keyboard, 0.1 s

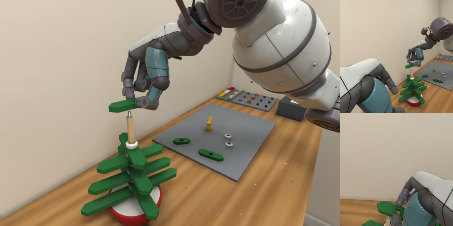R -65 161 367, -31 93 -22, -56 1 83, 10, tips 25 36 133, 26 77 135, 9 55 79. L -113 103 62, 31 87 37, 38 25 -89, 19, tips 22 -30 153, 23 -85 154, 9 -55 93. Base. Camera 426, 1 43 90, 100 -2 0

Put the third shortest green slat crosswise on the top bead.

R> a3 f4 s4 x10
